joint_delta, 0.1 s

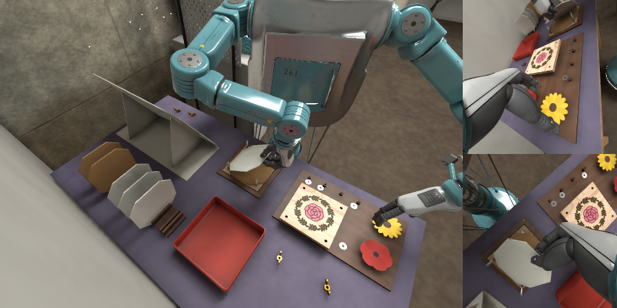R joints 93 15 -101 99 88 -86 13, 369 -76 90, -26 -67 -69, 19 67 -72, 0, tips 16 38 124, 21 53 125, 4 51 126. L joints 38 55 -30 94 88 -71 -50, 476 301 63, 0 0 -100, -38 93 0, 89, tips 15 5 125, 21 -98 125, 4 -99 125. Torso joints 300. Base. Camera 830 -54 656, -61 -18 -77, -25 97 -3

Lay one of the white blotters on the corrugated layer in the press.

R484489491481485512495500t500507497i500496499m500497499 L500500500500500500500501t500500500i500500500m500500500 B500500500
